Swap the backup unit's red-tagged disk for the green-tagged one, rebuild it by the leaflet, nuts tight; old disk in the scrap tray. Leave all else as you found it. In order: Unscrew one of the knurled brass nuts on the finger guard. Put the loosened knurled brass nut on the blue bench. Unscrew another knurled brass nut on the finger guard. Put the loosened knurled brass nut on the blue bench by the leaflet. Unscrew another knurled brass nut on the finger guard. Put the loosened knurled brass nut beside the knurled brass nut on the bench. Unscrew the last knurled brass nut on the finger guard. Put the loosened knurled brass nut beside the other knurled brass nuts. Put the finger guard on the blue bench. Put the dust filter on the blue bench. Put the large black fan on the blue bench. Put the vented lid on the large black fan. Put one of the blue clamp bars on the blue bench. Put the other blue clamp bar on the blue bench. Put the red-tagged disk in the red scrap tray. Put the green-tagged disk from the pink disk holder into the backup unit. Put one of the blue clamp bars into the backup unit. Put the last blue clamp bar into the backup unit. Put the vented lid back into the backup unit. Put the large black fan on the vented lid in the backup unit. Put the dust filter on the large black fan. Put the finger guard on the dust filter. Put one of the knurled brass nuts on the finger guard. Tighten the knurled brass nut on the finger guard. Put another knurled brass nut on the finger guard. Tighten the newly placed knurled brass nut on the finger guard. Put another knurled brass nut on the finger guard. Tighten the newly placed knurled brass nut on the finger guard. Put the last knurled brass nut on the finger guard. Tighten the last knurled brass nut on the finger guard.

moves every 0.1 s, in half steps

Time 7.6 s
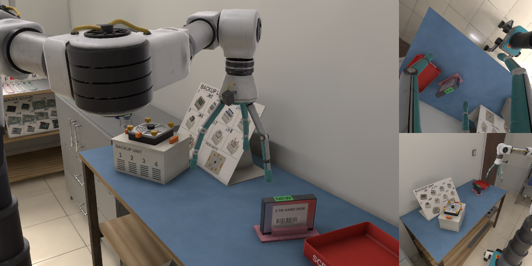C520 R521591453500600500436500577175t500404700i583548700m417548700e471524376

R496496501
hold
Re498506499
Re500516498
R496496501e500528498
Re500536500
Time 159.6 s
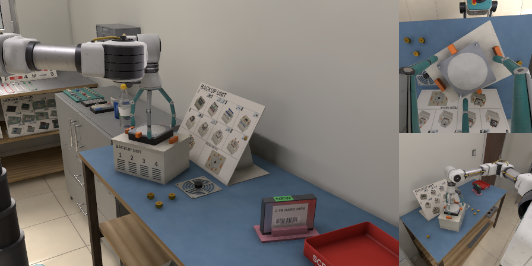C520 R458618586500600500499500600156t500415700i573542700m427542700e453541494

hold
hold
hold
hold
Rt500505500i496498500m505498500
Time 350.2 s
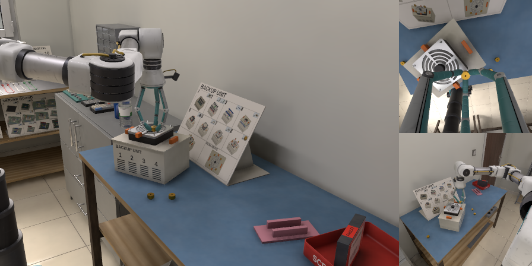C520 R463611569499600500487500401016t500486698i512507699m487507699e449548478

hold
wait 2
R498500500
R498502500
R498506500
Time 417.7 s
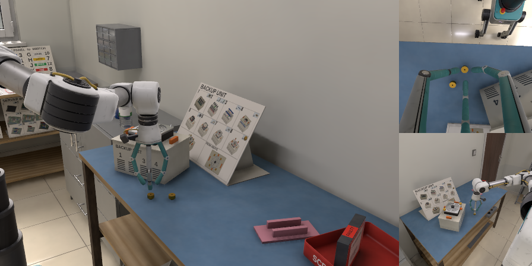C520 R462646533499600500491500600034t500477699i521512699m480512700e433556448

R498516499
R496528499
R496534499
R496536499
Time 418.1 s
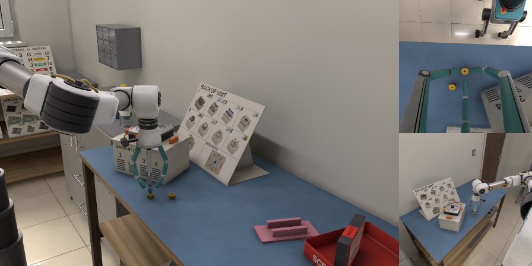C520 R462650532499600500491500600034t500477699i521512699m480512700e433557448

R498534499501500498500
R498528500
R498522500
hold
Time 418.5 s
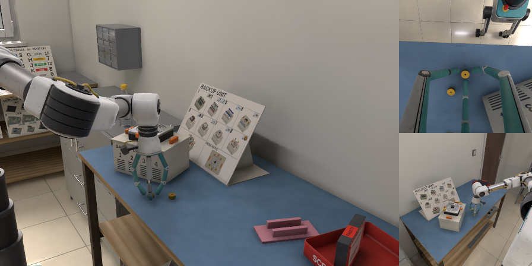C520 R462655532500600500491500600034t500477699i521512699m480512700e433559448

hold
R496500501
hold
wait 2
Rt500502500i498499500m503498500
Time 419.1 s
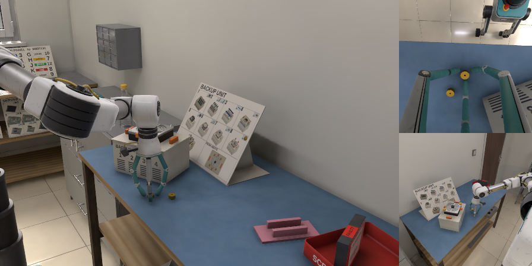C520 R462656532500600500491500600034t500477699i521512699m480512700e433560449

Rt500505500i493496500m505497500
Ri496498500m505497500
Rt500505500i496498500m505497500
Rt500501500i499500500m501499500
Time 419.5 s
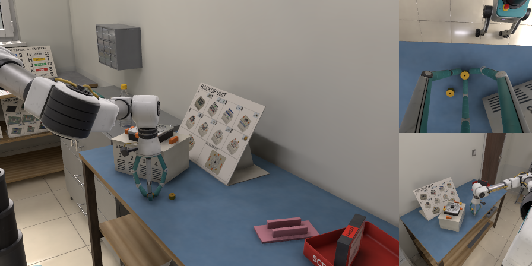C520 R462656532500600500491500600022t500482699i516509699m486508700e433560449

Rt500505499i493496499m506496498
Rt500509497i489493496m512493495
Rt500507498i492495497m509495497
R498496500t500507498i491495497m510494497
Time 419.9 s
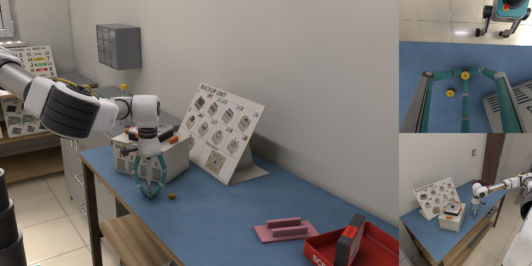C520 R462656532500600500491500600017t500484699i513507699m488507699e433560449

R498492500t500508497i489495496m511493496
R498488500t500509497i488494496m513492495
R498480500i487494495
R498476500t500509497i487493495
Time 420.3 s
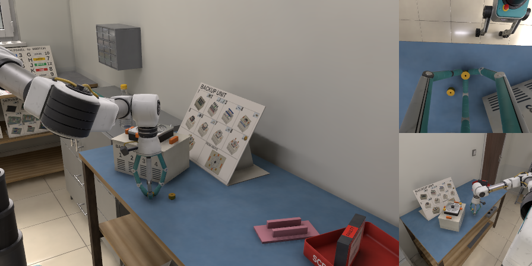C520 R462655532500600500491500600016t500485698i512507699m488507699e433559448

R498472500m514492494
R496472501t500510497m514491494
R496476501i486492495m515491494
R496482501i486492494
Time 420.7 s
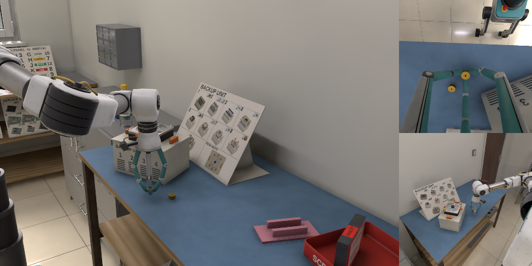C520 R462651532500600500491500600016t500485698i512507699m488507699e432558448

R498488500i485492494
Rt500511497m516491494
Rm516490493
Ri484492494
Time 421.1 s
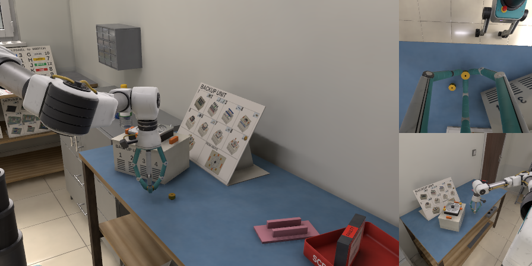C520 R462650532500600500491500600016t500485699i512507699m488507699e432557448

hold
Rt500512496m517490493
R495488503500494500500i483491493m518490492
R492472510500484500500t500513496
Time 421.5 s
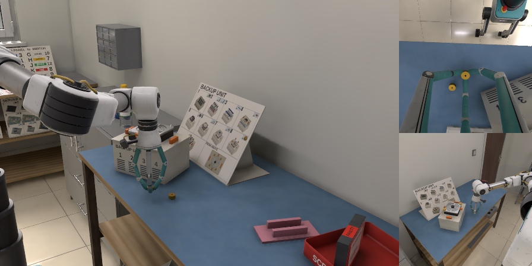C520 R462650532500600500490500600016t500485699i512507699m488507699e432557448

R490448517500470500500
R488426524500456500500
R483404531500442500500
R479384538498428500500
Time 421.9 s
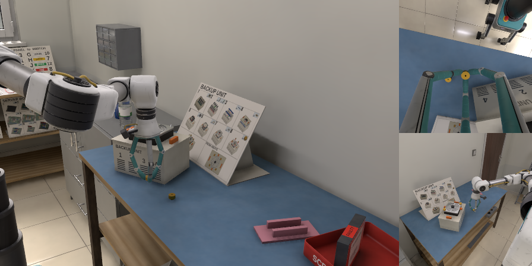C520 R460640536500600501469499595016t500485699i512507699m488507699e434555448

R475374548498414500500e525464526
R471374557498400500500
R468384562500388500500
R466398567500378500500
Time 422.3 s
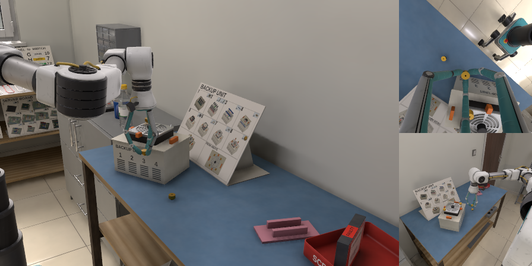C520 R457620544500600500426500567016t500485699i512507699m488507699e438550454

R468414566500376500500
R468430562500384500500
R471448557500394500500
R472468553500402500500
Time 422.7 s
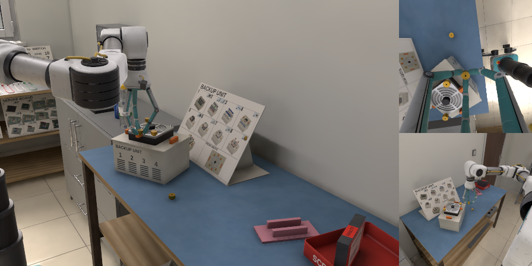C520 R452608554500600500400500507016t500485699i512507699m488507699e444548464

R473482555500398500500e519496551
R470490561500386500500e520498553
R466496569500374500500
R463498574500364500500
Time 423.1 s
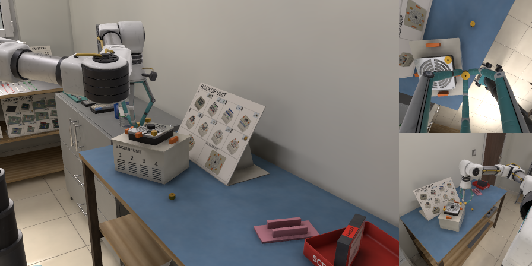C520 R448606564500600500415500447016t500485699i512507699m488507699e447547474

R463502574502364500500
R465504573502366500500i482491493m518489493
R467508564501378498500
R471510555501396498500e508506554
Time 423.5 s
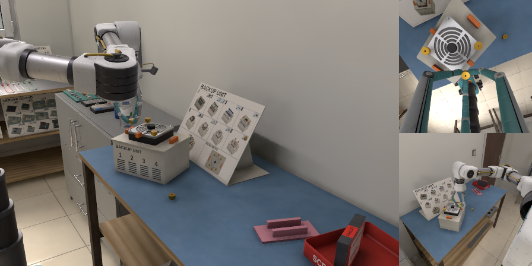C520 R442607575499600500474500404016t500485699i512507699m488507699e450549486

R478514543501420498500e505504536
R483518529502444500500
R490520517500466500500
R494518508
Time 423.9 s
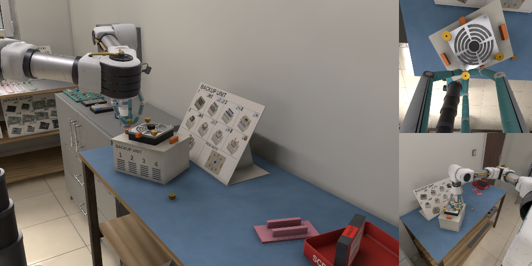C520 R440610581500600500512500401016t500485699i512507699m488507699e451550491

R497512505500494500500
hold
R496500501
hold
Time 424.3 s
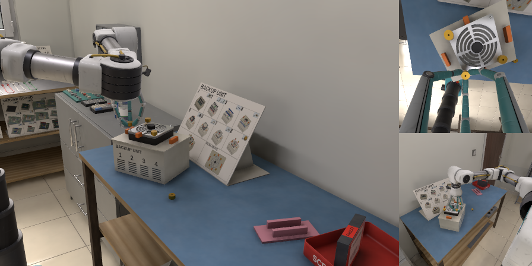C520 R440612582500600500514500401016t500485699i512507699m488507699e451551492

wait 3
R496500499
R496504499
R496506501
R498508500
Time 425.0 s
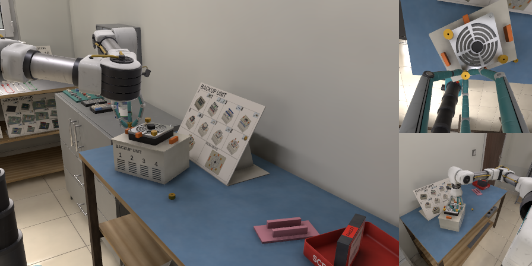C520 R439613581500600500514500401016t500485699i512507699m488507699e451552491

R498508500
R496508501
R496508501
R496508501
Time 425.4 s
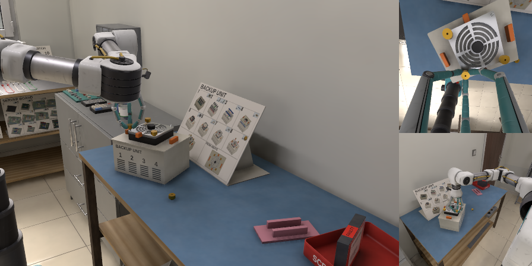C520 R439614581500600500514500401016t500485699i512507699m488507699e451552491

R496506501
Rt500512496i481492493m519489492
hold
hold
hold
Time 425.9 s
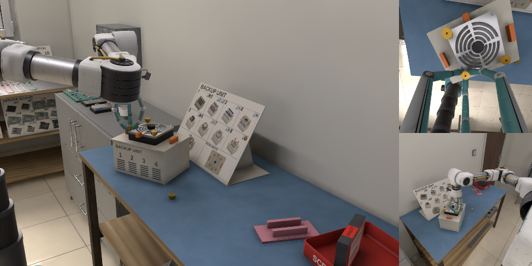C520 R439615581500600500514500401016t500485699i512507699m488507699e451553491

R498500500500548500500
R498500500500598500500
R498500500500640500500
R496500501500654500500
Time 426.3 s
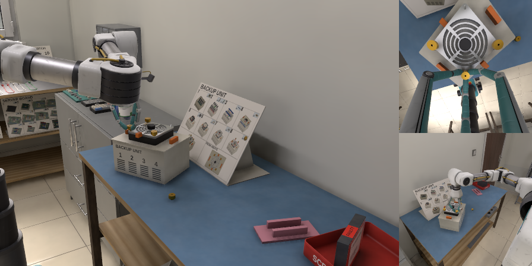C520 R440615581500600500463500407016t500485698i512507699m488508699e451554491

R496500501500658500500
R496500501500658500500m518488492e498508499
R496500501500658500500
R496500501500658500500
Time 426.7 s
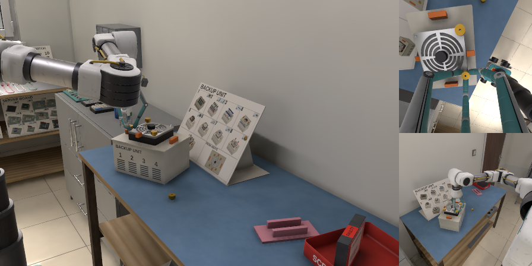C520 R439615581500600500405500470016t500485698i512507699m488508699e450555491

R496500501500658500500
R496500501500660500500
R496500501500660500500e498510499
R496500501500660500500
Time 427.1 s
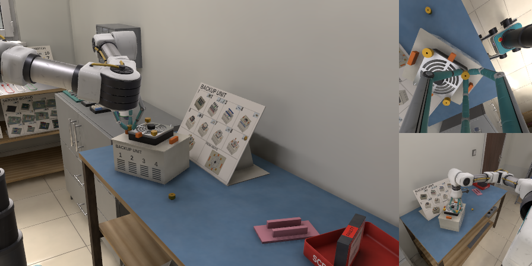C520 R439615581500600500417500555016t500485698i512507699m488508699e450557492

R496500501500658500500i481494492m517487492
R496500501500658500500
R496500501500658502500e497510497
R498500500500660502500
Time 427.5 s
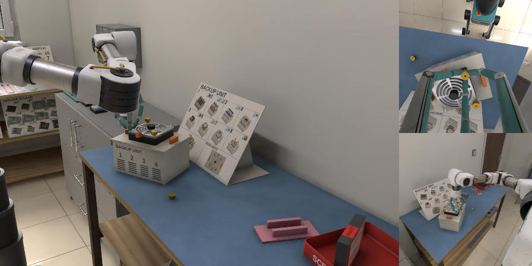C520 R439615581500600500490500600016t500485698i511507698m487507699e450559492

R498500500500660500500e500496494
R498500500500660500500e502482493
R498498500500658500500
R498498500500658500500
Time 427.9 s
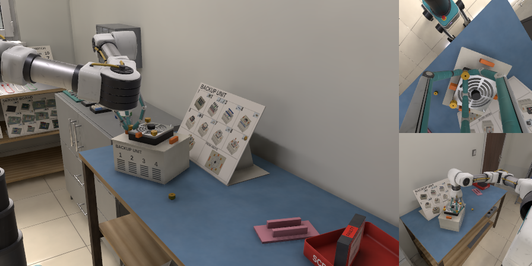C520 R439615582500600500572500570016t500485698i511507698m487507699e450558492

R498500500500658502500i482493494m519489492
R498500500500658500500e499508494
R498498500500660500500
R498498500500660500500
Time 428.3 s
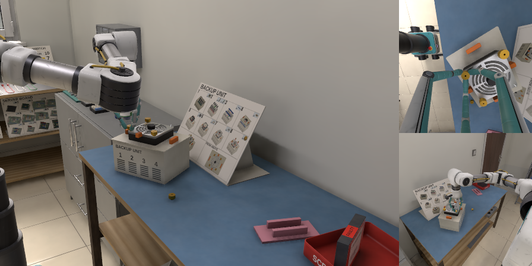C520 R439615582500600500599500488016t500486698i512507698m488508699e450559492

R498498500500660500500
R498500499500650500500
R498500499500608500500
R496498501500562500500
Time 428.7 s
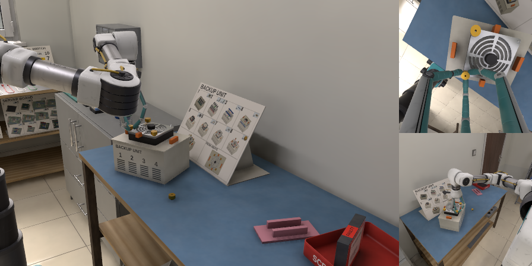C520 R440615582500600500564500423016t500485698i512507698m488508699e449561492

hold
hold
Rt499511497i481493493m518487492
hold
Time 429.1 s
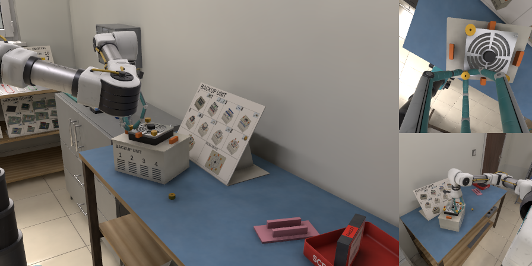C520 R439615582500600500559500419016t500486699i512507698m488507699e449561493

Rt500506498i490496496m509493496
Rt500500499i500500501m500501500
R496500501500472500500t500499500i501500500m499501500
R498500499500424500500t500499500i501501500m499501500e502488491
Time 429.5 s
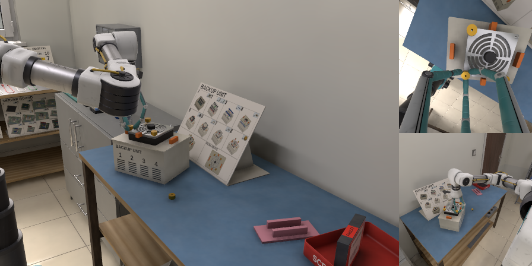C520 R439615582500600500564500423020t500484698i514508699m486509699e449561493

R498498499500380500500t500498500i501501499m499501500
R498496500500354500500t500497500i502501500m498501500
R496496501502344500500
R496498501500340500500i502501500m497501500
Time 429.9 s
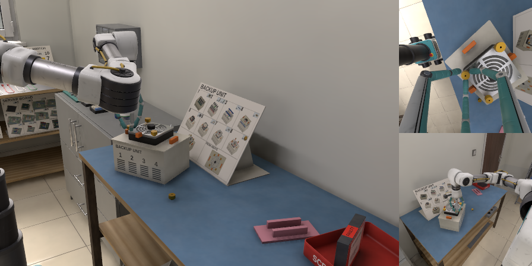C520 R439615581500600500600500492024t500481699i515509699m484510699e450559492

R496498501500340500500i502501500
R496496501500340500500t500499501e502484493
R496496501500340500500i501500501
R498496500500340500500
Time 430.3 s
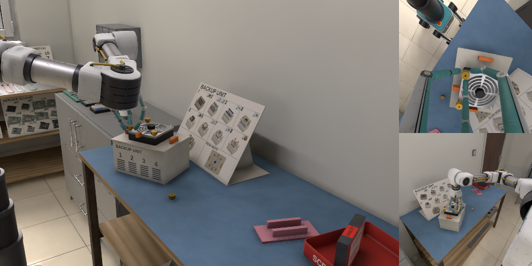C520 R439615581500600500568500573028t500480699i518510699m482511699e450557492

R498498500500340500500t500499500i501500500
R498498500500342500500
R498498500500342500500
R496498501500340498500e502486491
